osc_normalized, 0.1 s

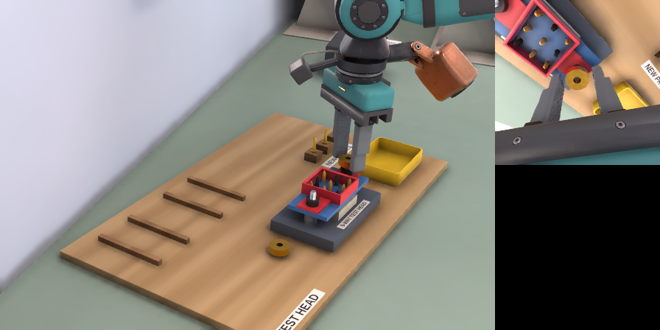R 578 264 89, 0 0 -100, 85 -53 0, 36. Camera 200 1178 575, 46 -76 -46, -84 -53 5

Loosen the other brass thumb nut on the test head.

[0.001, 0.004, -0.002, 0.000, 0.000, 0.000, 1.00]
